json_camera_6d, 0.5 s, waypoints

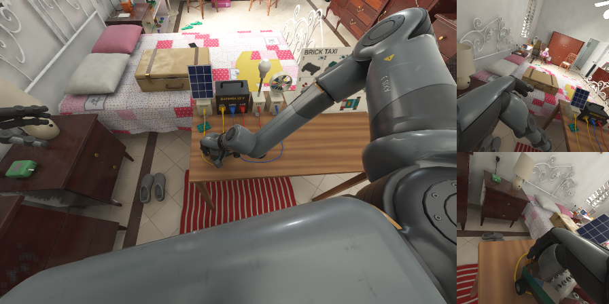R -75 10 648, -9 51 85, -76 -59 28, 6, tips 17 36 123, 25 60 125, 6 57 124, -14 43 56. L -473 -63 395, 70 -6 71, 51 74 -44, 96, tips 17 13 122, 29 -106 123, 6 -107 125, -18 -107 121. Camera 634, 0 -50 -86
{"right": {"position": [-0.075, 0.010, 0.648], "rotation": [-0.646, 0.623, -0.440, -0.758, -0.591, 0.277], "gripper": 0.006, "thumb": [0.017, 0.036, 0.123], "index": [0.025, 0.060, 0.125], "middle": [0.006, 0.057, 0.124], "ring": [-0.014, 0.043, 0.056]}, "left": {"position": [-0.473, -0.063, 0.395], "rotation": [0.500, -0.673, -0.545, 0.513, 0.737, -0.440], "gripper": 0.096, "thumb": [0.017, 0.013, 0.122], "index": [0.029, -0.106, 0.123], "middle": [0.006, -0.107, 0.125], "ring": [-0.018, -0.107, 0.121]}}

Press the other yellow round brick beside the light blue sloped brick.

{"right": {"position": [-0.075, 0.011, 0.648], "rotation": [-0.647, 0.623, -0.440, -0.758, -0.591, 0.277], "gripper": 0.000, "thumb": [0.019, 0.049, 0.119], "index": [0.024, 0.051, 0.122], "middle": [0.006, 0.050, 0.121], "ring": [-0.013, 0.043, 0.056]}, "left": {"position": [-0.473, -0.063, 0.395], "rotation": [0.500, -0.673, -0.545, 0.513, 0.738, -0.439], "gripper": 0.096, "thumb": [0.017, 0.013, 0.122], "index": [0.029, -0.106, 0.124], "middle": [0.006, -0.107, 0.125], "ring": [-0.018, -0.107, 0.121]}}
